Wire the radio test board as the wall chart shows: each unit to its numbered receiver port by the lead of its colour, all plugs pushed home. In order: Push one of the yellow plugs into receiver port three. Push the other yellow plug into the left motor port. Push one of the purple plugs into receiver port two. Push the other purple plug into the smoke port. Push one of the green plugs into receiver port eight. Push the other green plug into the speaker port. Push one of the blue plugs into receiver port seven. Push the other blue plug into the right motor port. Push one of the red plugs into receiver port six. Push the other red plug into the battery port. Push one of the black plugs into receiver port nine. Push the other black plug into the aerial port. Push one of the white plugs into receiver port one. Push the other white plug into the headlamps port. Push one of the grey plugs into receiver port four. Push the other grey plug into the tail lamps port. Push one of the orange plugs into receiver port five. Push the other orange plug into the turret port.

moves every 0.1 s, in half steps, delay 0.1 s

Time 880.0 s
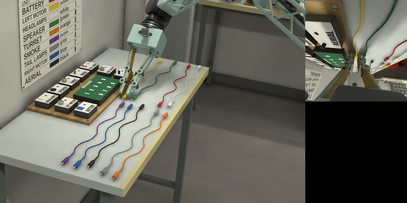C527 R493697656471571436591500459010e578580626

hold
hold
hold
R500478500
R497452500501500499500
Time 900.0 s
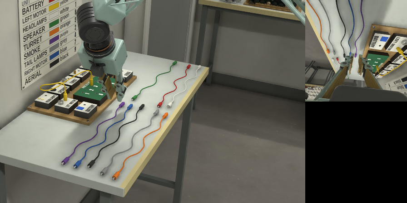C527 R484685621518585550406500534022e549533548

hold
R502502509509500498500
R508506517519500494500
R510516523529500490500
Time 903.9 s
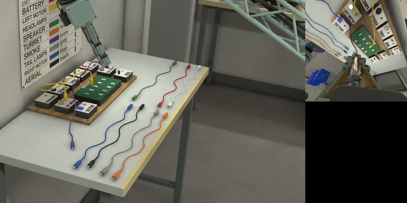C527 R471663641540590516465499594010e539563572

R485494516492560545500
R487496512498560545500
R488498511503560545500
R488498505509558546500
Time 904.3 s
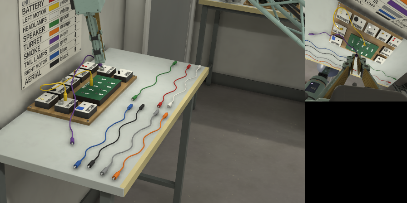C527 R468662645512599499514499599010e554549580

R490500504513558545500
R490504498518558541500
R487510495522558536500
R488512492524552529500
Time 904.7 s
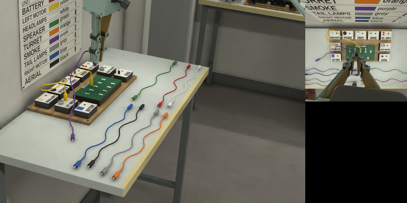C527 R465663645485598510554500584010e566530573

R490514492522542524500
R490514492519536518500
R490514492518532514500
R492516491517528509500
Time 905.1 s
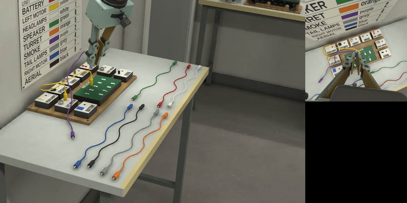C527 R463666644474592530577501564010e567523565

R490520492515526508500
R490522492515524508500
R492526494514520506500
R493532495511518506500
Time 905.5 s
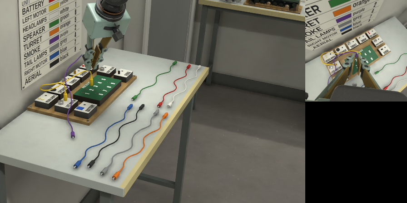C527 R462669643475587542586500551010e564524561

R497542497508512503500
R497544497
R499534499
R500522500
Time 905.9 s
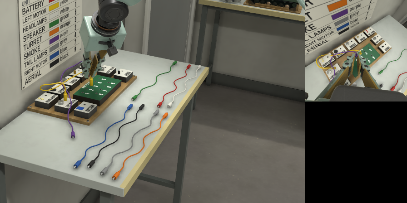C527 R460678642477584549590500543010e558529559

R501508499
hold
hold
hold
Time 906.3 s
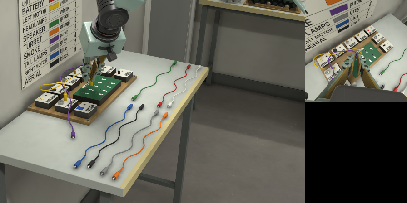C527 R461680642477584549590500543010e558530560

hold
hold
R500510500
R497518500
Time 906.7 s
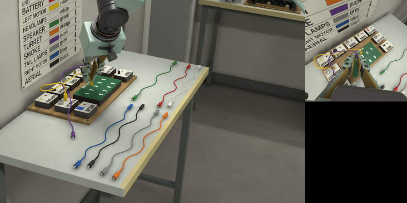C527 R461680642477584549590500543010e558530560

R497522500
R500520500
R500518500
R500516500
